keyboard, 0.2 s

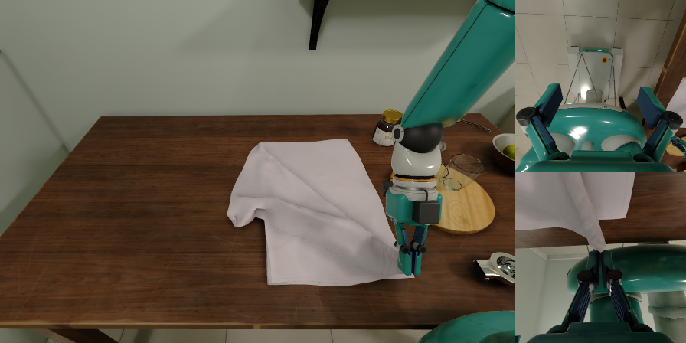R 266 439 214, 2 81 -59, 100 -2 0, 3. L -81 275 -97, 0 100 0, 1 0 100, 96. Camera 506, -1 69 72, 100 1 0

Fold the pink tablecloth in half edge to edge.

R> a9 r17 s1 i1 q1 l2 z2
